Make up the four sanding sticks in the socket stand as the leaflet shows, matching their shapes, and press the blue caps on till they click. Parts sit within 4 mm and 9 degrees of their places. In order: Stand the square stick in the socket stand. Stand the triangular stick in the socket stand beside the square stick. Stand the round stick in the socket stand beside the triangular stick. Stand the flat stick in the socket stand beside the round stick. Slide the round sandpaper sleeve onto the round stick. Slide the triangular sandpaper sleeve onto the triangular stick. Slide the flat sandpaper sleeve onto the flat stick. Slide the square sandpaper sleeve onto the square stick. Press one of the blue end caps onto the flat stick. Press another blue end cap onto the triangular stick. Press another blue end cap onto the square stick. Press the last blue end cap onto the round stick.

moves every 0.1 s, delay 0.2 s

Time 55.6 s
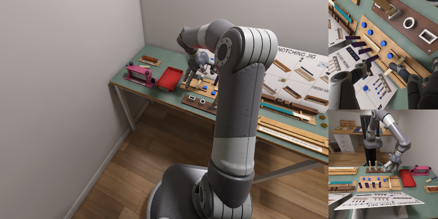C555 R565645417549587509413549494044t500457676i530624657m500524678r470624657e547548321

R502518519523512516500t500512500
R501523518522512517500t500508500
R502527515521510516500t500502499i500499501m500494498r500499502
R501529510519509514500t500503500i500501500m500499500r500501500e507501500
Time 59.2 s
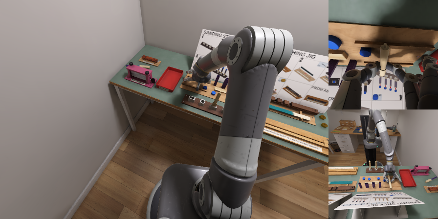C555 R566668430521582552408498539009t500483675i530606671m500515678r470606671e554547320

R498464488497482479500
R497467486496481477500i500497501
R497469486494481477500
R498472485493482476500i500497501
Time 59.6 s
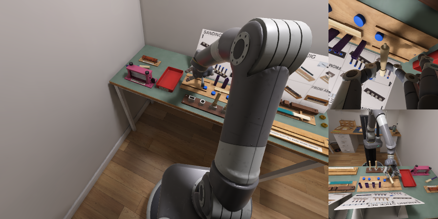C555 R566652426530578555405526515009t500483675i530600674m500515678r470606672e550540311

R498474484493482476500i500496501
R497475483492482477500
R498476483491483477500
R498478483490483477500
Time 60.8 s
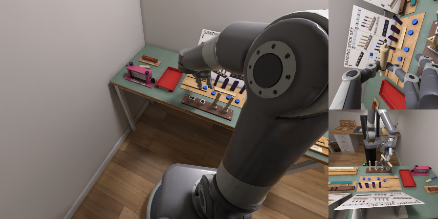C555 R563622399554560559499571430009t500483675i530594676m500515678r470606672e541525278

R498511474484484480500
R499520478484483480500
R498527482483484481500
R498533486483484482500
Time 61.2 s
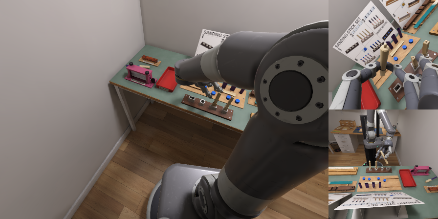C555 R562624389557557559533550420009t500483675i530594676m500515678r470606672e541524273

R499536490483484482500
R500536493485486484500
R500533496487488486500
R500526498490491490500
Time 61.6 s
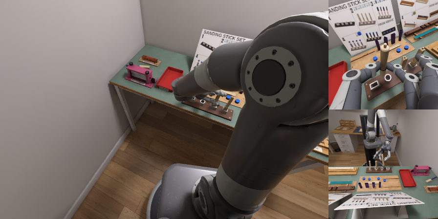C555 R561639384558556559563516424009t500483675i530594676m500515678r470606672e540525279

R500517499494494494500
R500508499
hold
R500500500
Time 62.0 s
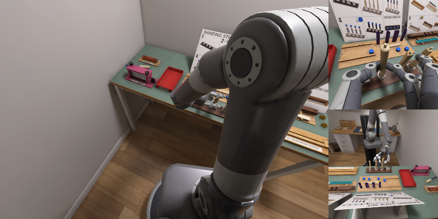C555 R561649383558556559573497431009t500483675i530594676m500515678r470606672e538528290

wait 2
R500503501501500502500
R501507501502500503500
R501508501
R500507501
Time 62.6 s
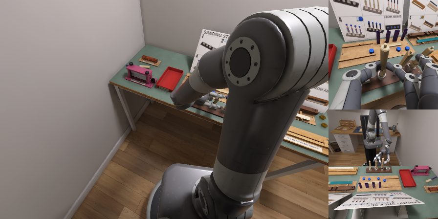C555 R561650383557556560573499431009t500483675i530594676m500515678r470606672e538529291

R500508500
R500510500
R500512500
R500512500
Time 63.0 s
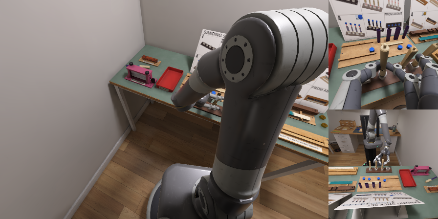C555 R561653383557556560573500431009t500483675i530594676m500515678r470606672e538530293

R500510499
R500507500
hold
R500501500500499500500
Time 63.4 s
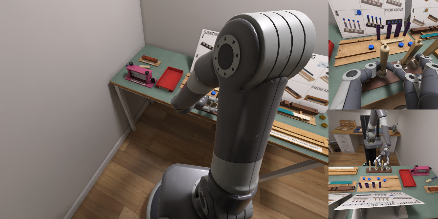C555 R561658383557556560573500431009t500483675i530594676m500515678r470606672e537532298

hold
hold
Rt500520491m500466482r500502499
Rt500507497m500488495r500501500
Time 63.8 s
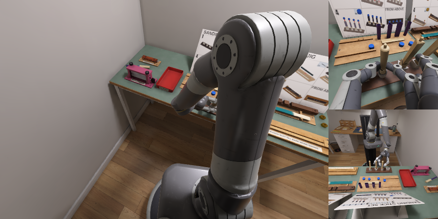C555 R561659383556556561573500432009t500483675i530594676m500515678r470606672e536533299

Rt500499500m500501500
Rt500498500m500502500
Rt500497500m500502500
Rt500496500m500503500
Ri500502499m500503500r500502499
Rt500498500i500507497m500503500r500505497
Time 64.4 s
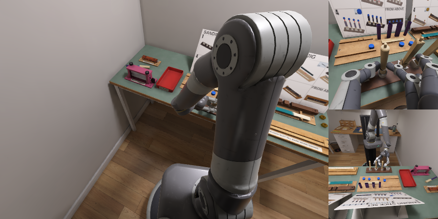C555 R561659383556556561573500432014t500480675i530594676m500518678r470605672e537532299

R500499499i500515492r500511492
R497494496t500499501i500521488r500511491
R493488492t500495501i500519488m500504500r500508494
R490481490t500488501i500515490m500511500r500506495
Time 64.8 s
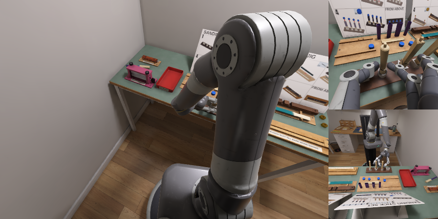C555 R561659383556556561573500432020t500477675i530601673m500521678r470609669e537532299

R491475490t500489500i500509493r500512490
R496466493
R502458497500501501500i500502498
R506458500501502502500i500501499
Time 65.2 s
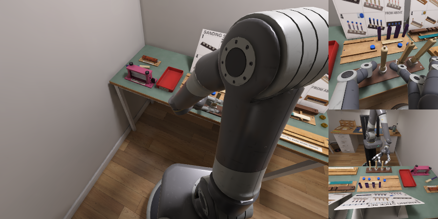C555 R557650379556556561573500432040t500467676i530623658m500531678r470618663e538527284

R509464502503505504500
R511470504508513509500
R511474505513520514500
R511478505515522516500
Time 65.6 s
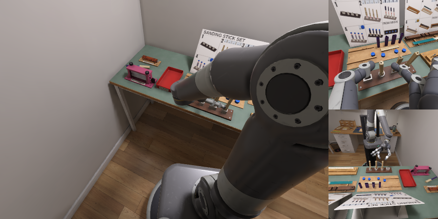C555 R560634379556557560571504429043t500465676i530624657m500532678r470623658e541524272

R511481505516523516500
R512482506516523515500
R512483507516523515500
R513485506517523515500
